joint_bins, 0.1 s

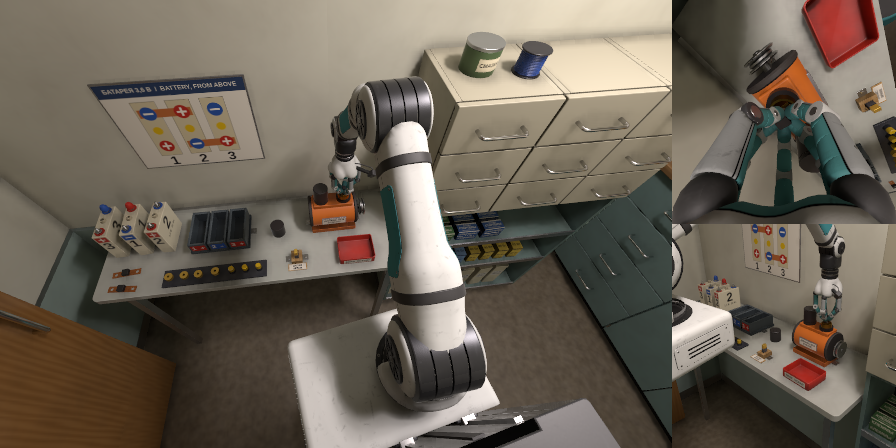R joints 6 51 84 0 45 -86, 672 -62 988, 0 0 -100, 16 99 0, 9, tips 0 -13 147, 14 -5 147, 7 10 147, -7 10 147, -15 -5 147. Torso joints 842. Camera 13 166 1777, 54 -16 -82, -29 -96 0

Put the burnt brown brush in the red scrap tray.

128 123 129 128 132 128 0 128 128 128 128 128 128 128 128 128 128 128 128 128 128 128 128
